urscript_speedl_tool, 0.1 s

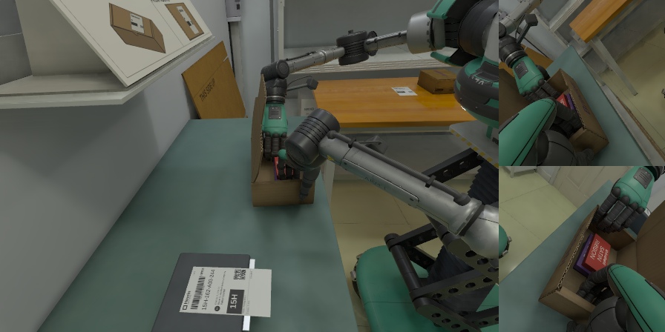R 57 382 663, -3 99 10, -8 10 -99, 31, tips 15 24 125, 21 69 124, 4 70 125, -12 70 122, -27 73 109. L 90 362 461, -6 100 8, -9 7 -99, 13, tips 14 -33 124, 22 -61 126, 3 -61 125, -13 -63 120, -28 -59 110. Base. Camera 1201, -4 54 84, 100 7 0

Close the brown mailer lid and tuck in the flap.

speedl(in_tool([0.000, 0.000, 0.000, 0.00, 0.00, 0.00]), a=5) # right
rq_move(156) # right
set_thumb([0.000, 0.000, 0.000]) # right
set_index([0.000, 0.000, 0.000]) # right
set_middle([0.000, 0.000, 0.000]) # right
set_ring([0.000, 0.000, 0.000]) # right
set_little([0.000, 0.000, 0.000]) # right
speedl(in_tool([-0.003, -0.001, -0.010, 0.00, 0.00, 0.00]), a=5) # left
rq_move(164) # left
set_thumb([0.000, 0.019, 0.000]) # left
set_index([-0.005, -0.018, 0.000]) # left
set_middle([0.005, -0.021, 0.000]) # left
set_ring([0.000, -0.017, 0.005]) # left
set_little([0.000, 0.000, 0.000]) # left
set_base([0.000, 0.000, 0.00])
